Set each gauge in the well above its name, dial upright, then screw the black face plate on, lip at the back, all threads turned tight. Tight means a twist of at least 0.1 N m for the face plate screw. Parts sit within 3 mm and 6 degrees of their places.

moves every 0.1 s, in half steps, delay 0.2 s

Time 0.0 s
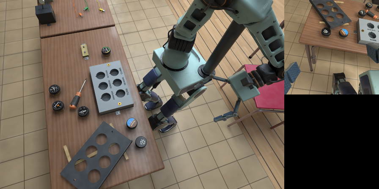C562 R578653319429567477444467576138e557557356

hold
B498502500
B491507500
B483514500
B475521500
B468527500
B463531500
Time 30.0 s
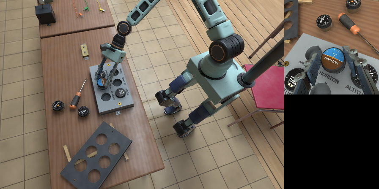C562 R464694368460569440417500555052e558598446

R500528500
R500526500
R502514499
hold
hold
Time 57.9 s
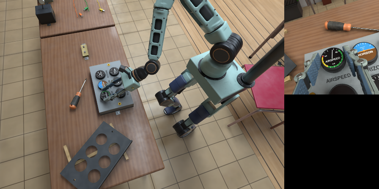C562 R471699350421557476472501596052e542592423

hold
hold
hold
R500504500502500499510
R500504500502500499509
hold
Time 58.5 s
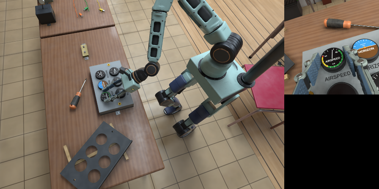C562 R471701350421557476472501596052e539594422

hold
hold
hold
R501478497
R502460492498496501500
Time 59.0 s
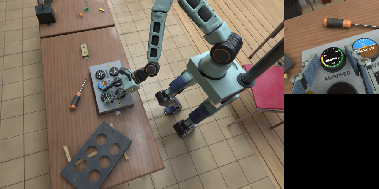C562 R471702350421557477472500596061e539594422

R506460468500490500500
R510472444500486500500
R512484417500480500500
R517494402500478500500
R518500392500476500500
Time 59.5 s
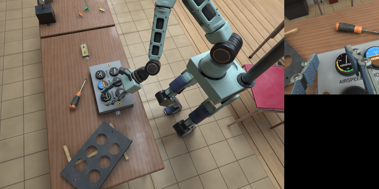C562 R473693340423557470464500593061e542588419

R519500391498476501500
R518500392498474501500
R519500391498474501500
R519500391500474500500
R519500394500476500500
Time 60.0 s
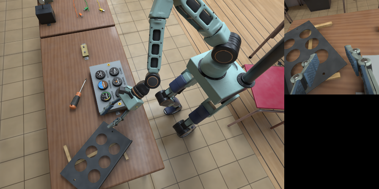C562 R478693311432556453443500582061e535591407

R519500394500476500500
R520500393498476501500
R519500398498476501500e484516444
R517504402498476501500
R514506420500482500500
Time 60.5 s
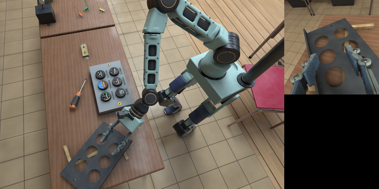C562 R483693281444556439426500568061e529595392

R511510441500486500500
R506516461498488501500
R502520477498492501500
R503514489500496500500
hold
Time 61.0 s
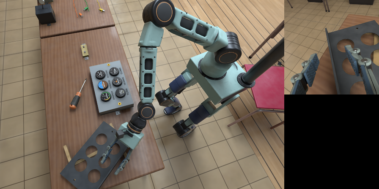C562 R486697264453556431417500556061e525600380

hold
hold
R500516500499500498462
R500534500
R500540500
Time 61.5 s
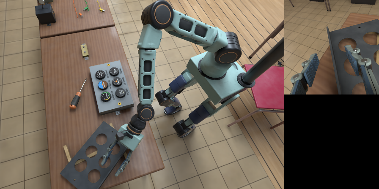C562 R487698263454556431416500555061e524602379

R502536499
R500532500
R500528500
R500516500
hold
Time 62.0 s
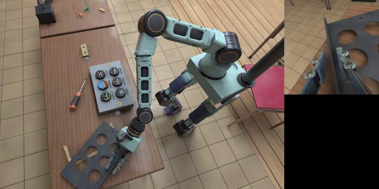C562 R487708263455556431417500555024e521611379

hold
R500498500500500500476
hold
R500500500
hold
hold
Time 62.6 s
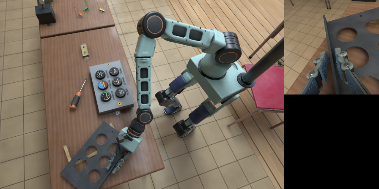C562 R487709263455556431416500555011e520613379

hold
hold
hold
R500484500
R500464500500500500500
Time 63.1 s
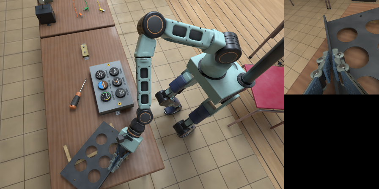C562 R487709263455556431416500555005e520613379

R499446498
R500436500500502504500
R496438512500514504500
R491448527501528502500e531440481
R485466540501534502500e527452483
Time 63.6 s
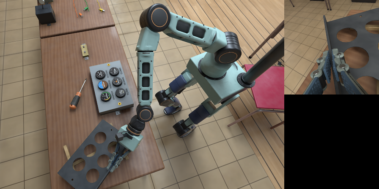C562 R487699263454556431417501556005e523604380

R481480552499536503500e519468488
R476488560499536503500
R478494559501536502500
R478496559503538501500
R478498559501538502500
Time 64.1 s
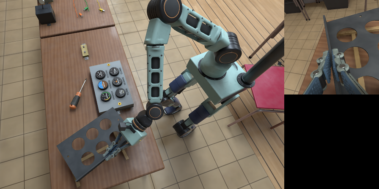C562 R482691275435555448438501578005e529593377

R478498559501536502500
R479500560501536502500
R479498560501536502500
R477498561501538502500
R478498559502538499500
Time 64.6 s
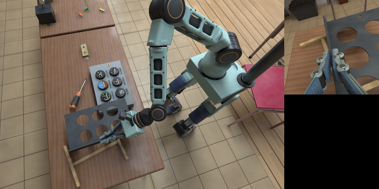C562 R476691291421556473469501595005e531591374

R479498558502538499500
R481498559501536502500
R479498560501536502500
R479498560503538501500
R482498558503536501500e491516494
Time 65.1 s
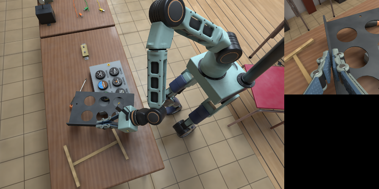C562 R470691307417556503504502600005e531592371

R482498558501536502500
R481498559500536500500
R479498558502536499500
R479498558503536501500
R481498559503536501500
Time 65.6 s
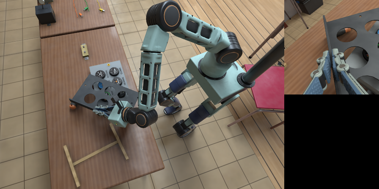C562 R465691324424557532540502592005e529596370

R481498559502536499500
R481498559500536500500
R482498558501536502500e486528504
R483498560503536501500
R481500559502536499500
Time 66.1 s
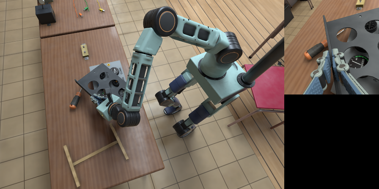C562 R459691340440557556569502572005e526601369

R480500555502534499500
R484504550502532499500
R488506541501526502500
R490510530501520502500
R495512518502514499500
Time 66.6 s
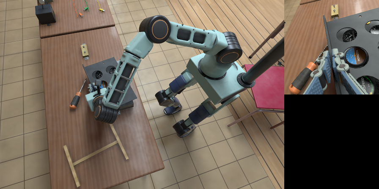C562 R454692356463557573590501544005e523609369

R499512510502510499500
R500506504502504499500
hold
R500498500501500497500
hold
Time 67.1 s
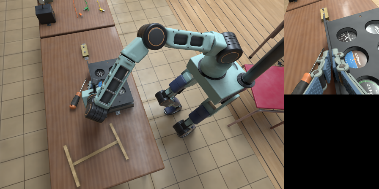C562 R452695361472557578595502532005e521615368

hold
R501504497502502496500
R499512498502504496500
R499516498
R500514500501500497500
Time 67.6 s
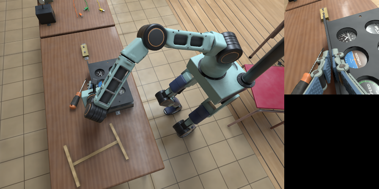C562 R452695361474557578595500532005e521616367

R502514499
R502518499
R500512500
R500502500
hold
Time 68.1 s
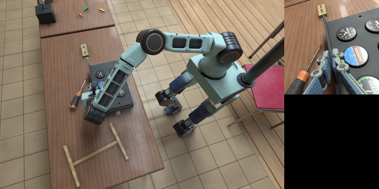C562 R452700361475557578595499531005e520620366

hold
R500500500498500501518
hold
hold
hold
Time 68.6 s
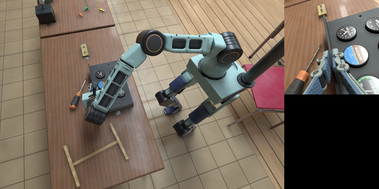C562 R452701361475556579595500531009e520620366

hold
hold
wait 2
R500480500
R500460500
R503454501
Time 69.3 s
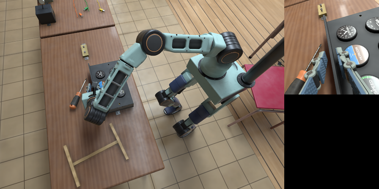C562 R452700361475557578595500531024e520620366

R501460502
R500476500
hold
hold
R500500500
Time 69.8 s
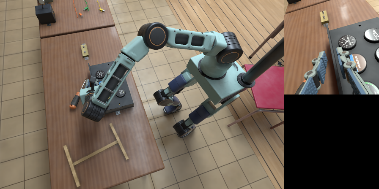C562 R452691361475557578595500531024e521614367

hold
B503496500
B509488500
B515479500
B520474499
B522471499
B521471499
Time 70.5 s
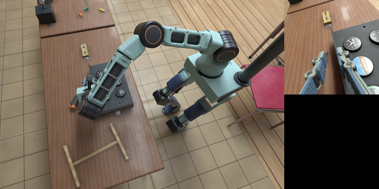C562 R447691363475557578595500531024e516614370

B519474500
B515481500
B509488500
hold
hold
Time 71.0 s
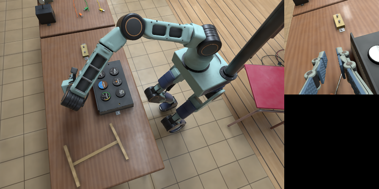C562 R430691372475557579595500530024e500614377

hold
hold
hold
R499500522
R498500542
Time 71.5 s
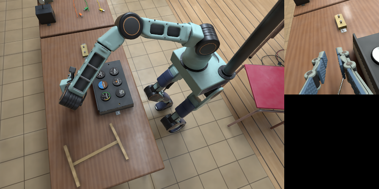C562 R430691372475557579595500530024e499614378

R495500553492496498500
R495500553482492495500
R497500559475488490500
R495502564469486489500
R498502568468486487500
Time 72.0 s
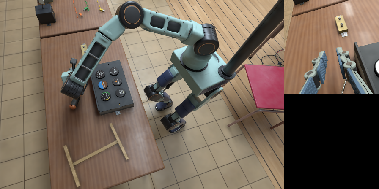C562 R429691382474562574594500533024e500608389

R498500568469484484500e536470610
R496502566469484484500
R496504569469484484500
R496506569469484484500
R496508569471484483500
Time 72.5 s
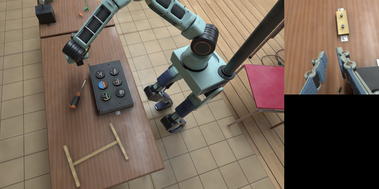C562 R428691401474583549588500547024e508598418

R496514569471484480500
R496518569471484480500
R497524563474484481500
R497528556477486482500
R498532539480488484500
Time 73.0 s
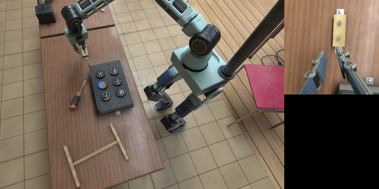C562 R427694420485597520580500560024e515603439

R499530524485490488500
R501526513489492490500
R500522504493494493500
R498512501
hold
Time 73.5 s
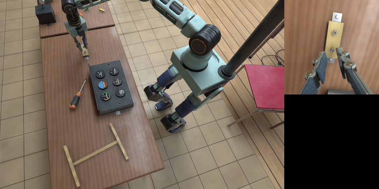C562 R426702430498600501574501568024e513616444

R501498502500500500500
hold
R500500500
R500502500
R500508500
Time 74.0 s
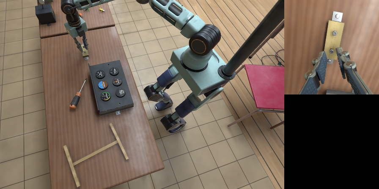C562 R426704430500600500573500569024e512618444

R498514501
R498516501
R500516500
R500514500
R500512500
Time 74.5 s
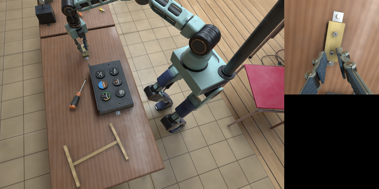C562 R426707430500600500573500569024e512620444

R498508501
hold
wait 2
R500500500500500500476
hold
hold
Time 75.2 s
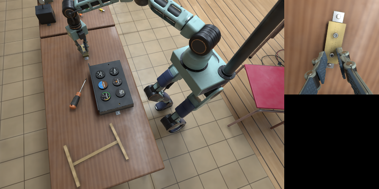C562 R426709430500600500573500569024e512621444

hold
hold
hold
hold
hold
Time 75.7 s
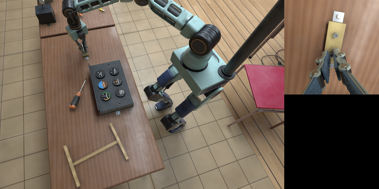C562 R426709430500600500573500569009e512621444

R500480500
R502458499500498500500e507484503
R510448494500488500500
R520448487500480500500
R540452473502472499500
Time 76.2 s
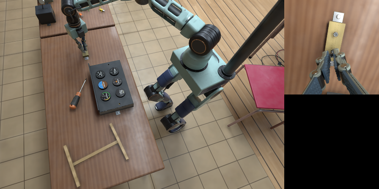C562 R426704430500600500572500569009e512619444

R562458459501466497500
R574472452499464498500
R576484448499464498500
R579494446499464498500e540474527
R579500446499464498500e538482526
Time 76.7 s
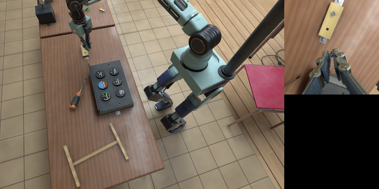C562 R439692422499600501551500586009e521607449

R576502448498466497500
R569504452498468497500
R556508461499472498500
R543510471499480498500
R529516479499486498500
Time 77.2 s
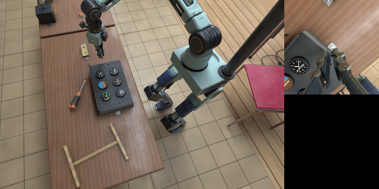C562 R459692407499600501520500598009e531600455

R518518487499480498500
R508512495499448498500e497526514
R502504499499412498500e497534518
R500500500500394500500
R500500500500390500500e499528513
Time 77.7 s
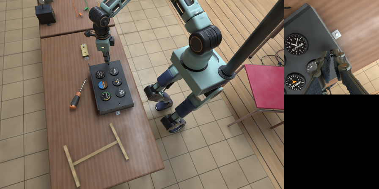C562 R467695402500600500492500600009e532602457

R500500500500390500500
R498500501500400500500e497528511
R500500500500438500500
R500502500500478500500
R500500500
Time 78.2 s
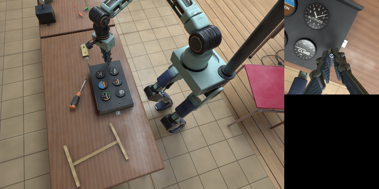C562 R467695403500600500412500547009e532609460

hold
hold
R500504500
R499506498
R501508497
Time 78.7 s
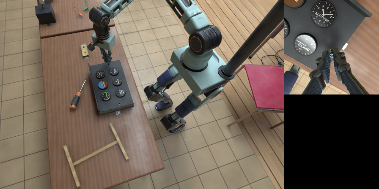C562 R467696402500600500408500538009e531610460

R500510500
R500510500
R500510500
hold
R500502500
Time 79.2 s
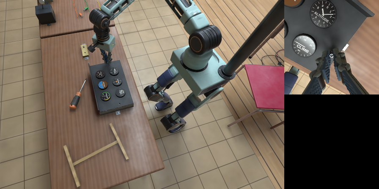C562 R467698402500600500408500538009e531611460

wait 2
R500506500
R500512500
R500512500
R500510500
hold
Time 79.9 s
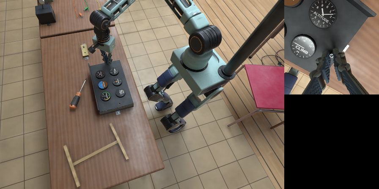C562 R467700402500600500408500539009e531612460

R499504498498500501500
hold
hold
R499504498498542501500e500500500
R499502498498584501500
R499502498498600501500
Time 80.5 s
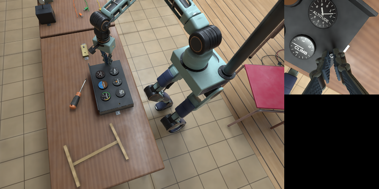C562 R467701402500600500409500542009e530612460

R499502498500598500500e502478492
R499502498500598500500
R499502498498600501500e501478490
R499502498500600500500
R499502498500602500500e500476486
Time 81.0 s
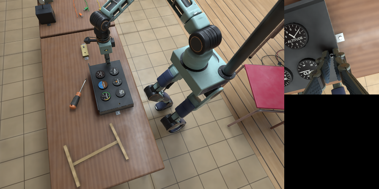C562 R467701403500600500479500598009e531607458

R499502498500600500500
R499502498500600500500e499474484
R501502497500600500500
R499502498500600500500e500472481
R498500497500600500500
